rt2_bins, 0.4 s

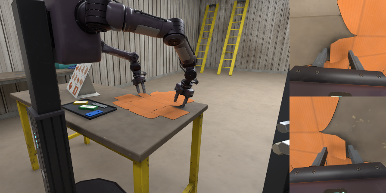R 602 -198 826, 0 35 -94, 0 -94 -35, 56. L 601 167 826, 0 -35 -94, 1 -94 35, 56. Base. Camera -265 -841 1181, 64 72 -28, 74 -67 -2

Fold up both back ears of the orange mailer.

0 128 142 145 139 127 128 125 128 114 146 117 128 128 125 128 128 128
